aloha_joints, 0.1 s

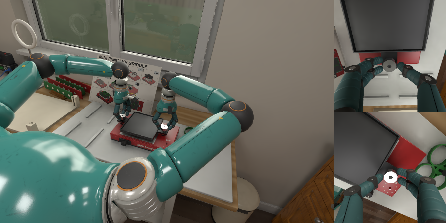R joints 124 71 -87 104 106 -85 115, 506 -190 110, 0 0 -100, 56 -83 0, 30, tips 0 -24 145, 12 23 146, -12 24 147. L joints 124 45 -80 91 -77 89 -112, 508 24 109, 0 0 -100, -100 10 0, 31, tips 0 24 146, 12 -24 147, -12 -23 147. Torso joints 385. Base. Camera -126 -317 636, 81 16 -56, 26 -96 11
[2.162, 0.783, -1.394, 1.595, -1.348, 1.553, -1.956, 0.25, 0.000, 0.024, 0.146, 0.012, -0.024, 0.147, -0.012, -0.023, 0.147, 2.162, 1.241, -1.512, 1.818, 1.842, -1.490, 2.008, 0.24, 0.000, -0.024, 0.145, 0.012, 0.023, 0.146, -0.012, 0.024, 0.147, 0.385, 0.000, 0.000, 0.000]

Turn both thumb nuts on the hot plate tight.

[2.178, 0.782, -1.425, 1.593, -1.335, 1.530, -1.454, 0.24, 0.000, 0.025, 0.146, 0.012, -0.023, 0.147, -0.012, -0.023, 0.147, 2.130, 1.242, -1.477, 1.824, 1.827, -1.503, 1.500, 0.24, 0.000, -0.024, 0.146, 0.012, 0.023, 0.146, -0.012, 0.023, 0.147, 0.385, 0.000, 0.000, 0.000]
